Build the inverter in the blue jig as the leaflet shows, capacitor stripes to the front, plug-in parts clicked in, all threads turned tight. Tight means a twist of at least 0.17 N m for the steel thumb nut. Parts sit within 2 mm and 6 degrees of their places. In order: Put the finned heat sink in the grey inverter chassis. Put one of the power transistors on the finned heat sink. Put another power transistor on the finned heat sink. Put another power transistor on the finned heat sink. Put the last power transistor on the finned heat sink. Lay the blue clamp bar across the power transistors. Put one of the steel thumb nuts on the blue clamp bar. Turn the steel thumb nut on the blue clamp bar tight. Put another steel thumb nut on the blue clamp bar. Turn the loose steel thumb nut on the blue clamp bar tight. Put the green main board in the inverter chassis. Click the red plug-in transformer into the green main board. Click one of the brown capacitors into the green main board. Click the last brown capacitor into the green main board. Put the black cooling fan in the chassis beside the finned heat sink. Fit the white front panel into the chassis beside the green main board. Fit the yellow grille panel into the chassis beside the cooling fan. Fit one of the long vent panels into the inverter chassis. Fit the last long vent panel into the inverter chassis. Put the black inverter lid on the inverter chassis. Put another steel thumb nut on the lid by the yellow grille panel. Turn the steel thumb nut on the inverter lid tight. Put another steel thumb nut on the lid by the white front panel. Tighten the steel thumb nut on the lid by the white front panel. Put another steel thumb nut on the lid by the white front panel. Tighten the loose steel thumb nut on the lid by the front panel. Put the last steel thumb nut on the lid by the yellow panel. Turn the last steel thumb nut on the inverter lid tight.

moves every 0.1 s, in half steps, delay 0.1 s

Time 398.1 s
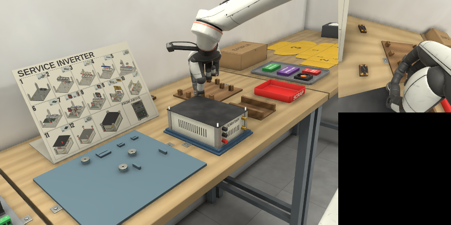C525 R521609513500600503497497600000t525556652i528576653m509562597r486558588l470557579e599509413

Rt500488502i498513502m499501507r499500503l501498504
Ri499503500r500500503l500500502
Rr500500503
R502498499500494500500t500501500r500500502l500501501
R502500499501472502500l500501501
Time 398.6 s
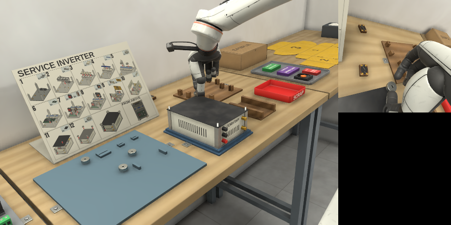C525 R521609513500600503496497600017t524540654i525593656m508562605r486557593l470554583e599509413

R502500499501452502500l500501501
R504500501500446500500t500501500
R502498501501454502500
R502498501501462502500
R501498502501464502500
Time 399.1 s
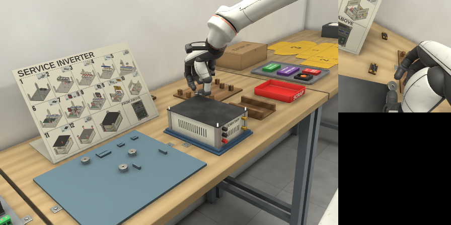C525 R521609513499600502456498590015t525541655i525593656m508562605r486557594l470555584e604507412

R501498502501466502500
R502498501501466502500
R502498499501464502500t500501500
R500498500499464502500
R500498500499464502500
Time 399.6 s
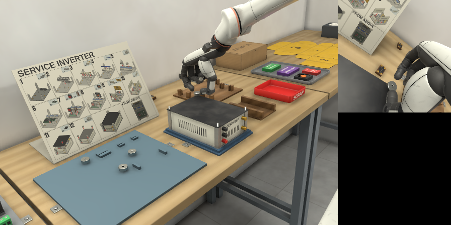C525 R520609514498600502429497570015t525542655i525593656m508562605r486557594l470555584e606507415

R500500500498464501500
R500498500500464500500
R500498500499460502500
R500498500499450502500
R499500498499442502500
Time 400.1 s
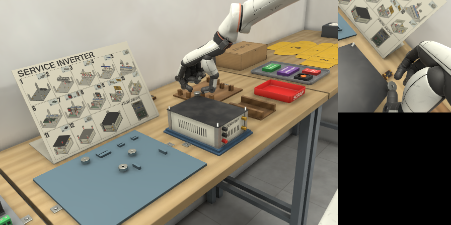C525 R520609514497600501408497540014t525542655i525593656m508562605r486557594l470555584e605509421

R498500499498438501500
R498498499498426501500
R499500498498424501500
R502500499498454501500
hold
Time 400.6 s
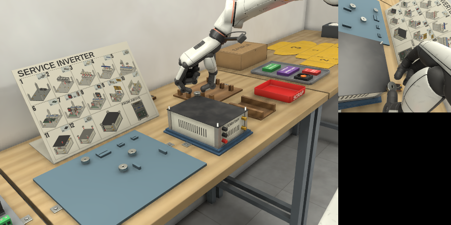C525 R519609514496600500403496478014t525542655i525593656m508562605r486557594l470555584e599518436

hold
hold
hold
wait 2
R499500498
hold
